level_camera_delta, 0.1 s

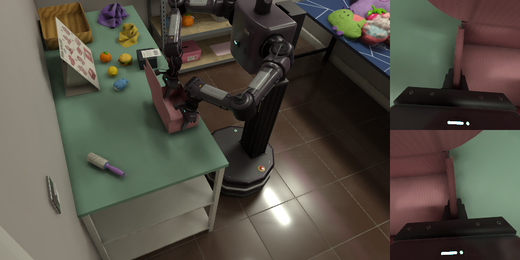R -116 1202 1329, -26 96 -12, -40 0 92, 9. L -14 1202 1090, -27 96 -12, -40 0 92, 9. Base. Camera 2015, 3 75 66, 100 -4 0

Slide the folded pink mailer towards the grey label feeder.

R500500501501500500498 L500500499500500500498 B507454501
